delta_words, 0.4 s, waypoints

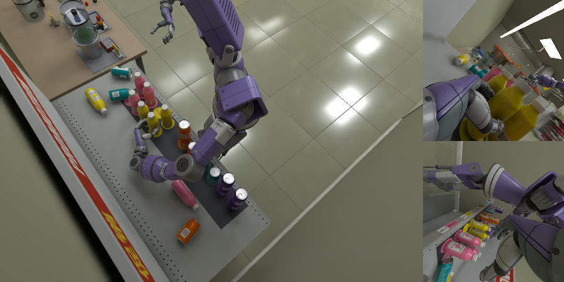R -204 994 1058, -60 36 -72, 77 0 -64, 77, tips 15 1 124, 21 93 126, 4 93 126, -12 94 121. L -217 1132 611, 59 16 79, 80 4 -60, 47, tips 15 -15 124, 21 -77 125, 4 -77 125, -13 -76 121. Base. Camera 1214, 6 90 42, 100 -7 0

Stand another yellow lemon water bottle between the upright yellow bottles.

R right 0 open 1t500500500i500501500m500501500r500500500 L down 10 tipaway 0 close 15t504471493i499517497m500509498r501504500 B500500500
